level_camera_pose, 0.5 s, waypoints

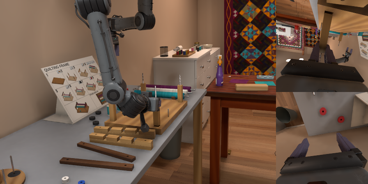R -180 226 1825, 0 100 0, -42 0 -91, 94. L 51 331 1046, 41 26 88, -91 -1 42, 21. Base. Camera 1262, -2 26 97, 100 6 0
R455556706500600500458500409094 L513583511541526588409499542021 B500500500

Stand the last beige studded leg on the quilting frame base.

L512586512540526588409499542000
